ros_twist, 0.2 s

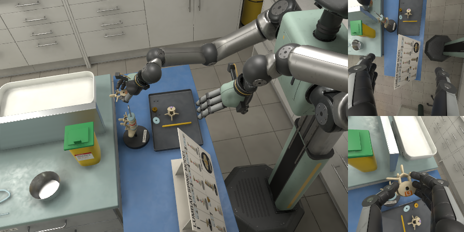R 750 -181 319, 60 -33 -73, -16 -94 30, 27, tips 0 -24 145, 23 18 146, 0 21 146, -23 25 147. L 393 147 541, 25 -26 -93, -97 -4 -25, 126, tips 0 76 145, 23 -74 147, 0 -74 147, -23 -74 147. Base. Camera 572 718 1274, -3 -61 -79, -99 10 -4

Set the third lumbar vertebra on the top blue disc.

right_twist: {linear: {x: 0.053, y: 0.073, z: -0.005}, angular: {x: -0.01, y: -0.02, z: -0.32}}
right_gripper: {position: 0.012}
right_thumb: {thumb_x: 0.000, thumb_y: 0.000, thumb_z: 0.000}
right_index: {index_x: 0.000, index_y: 0.000, index_z: 0.000}
right_middle: {middle_x: 0.000, middle_y: 0.000, middle_z: 0.000}
right_ring: {ring_x: 0.000, ring_y: 0.000, ring_z: 0.000}
left_twist: {linear: {x: 0.002, y: 0.001, z: -0.001}, angular: {x: 0.00, y: 0.00, z: 0.00}}
left_gripper: {position: 0.126}
left_thumb: {thumb_x: 0.000, thumb_y: 0.000, thumb_z: 0.000}
left_index: {index_x: 0.000, index_y: 0.000, index_z: 0.000}
left_middle: {middle_x: 0.000, middle_y: 0.000, middle_z: 0.000}
left_ring: {ring_x: 0.000, ring_y: 0.000, ring_z: 0.000}
cmd_vel: {linear: {x: 0.000, y: 0.000}, angular: {z: 0.00}}
